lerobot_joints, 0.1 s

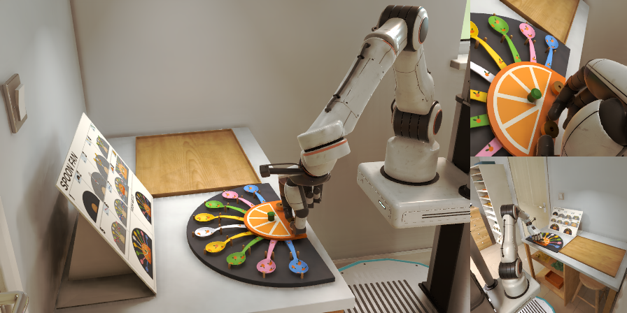R joints -46 31 89 -59 107 108, 494 297 29, 0 1 -100, 2 -100 -1, 13, tips 24 42 154, 25 90 156, 9 62 98, -14 57 86, -31 57 77. Torso joints 387. Base. Camera 732 1252 627, -10 -91 -39, -99 12 -2
{"j1.pos": -46.1, "j2.pos": 30.7, "j3.pos": 88.9, "j4.pos": -58.7, "j5.pos": 106.7, "j6.pos": 108.2, "grip.pos": 9, "thumb_x.pos": 23.8, "thumb_y.pos": 42.2, "thumb_z.pos": 154.2, "index_x.pos": 24.7, "index_y.pos": 90.3, "index_z.pos": 156.4, "middle_x.pos": 9.1, "middle_y.pos": 61.8, "middle_z.pos": 98.1, "ring_x.pos": -13.7, "ring_y.pos": 57.2, "ring_z.pos": 86.1, "little_x.pos": -30.9, "little_y.pos": 57.0, "little_z.pos": 76.8, "t1.pos": 387.0, "forward.pos": 0.0, "left.pos": 0.0, "turn_left.pos": 0.0}

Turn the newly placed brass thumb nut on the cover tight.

{"j1.pos": -47.9, "j2.pos": 26.6, "j3.pos": 95.3, "j4.pos": -60.5, "j5.pos": 97.6, "j6.pos": 104.6, "grip.pos": 7, "thumb_x.pos": 24.7, "thumb_y.pos": 42.8, "thumb_z.pos": 154.2, "index_x.pos": 25.1, "index_y.pos": 85.8, "index_z.pos": 156.4, "middle_x.pos": 9.0, "middle_y.pos": 61.9, "middle_z.pos": 105.2, "ring_x.pos": -13.8, "ring_y.pos": 57.5, "ring_z.pos": 94.0, "little_x.pos": -29.7, "little_y.pos": 55.4, "little_z.pos": 84.8, "t1.pos": 387.0, "forward.pos": 0.0, "left.pos": -0.1, "turn_left.pos": 0.0}
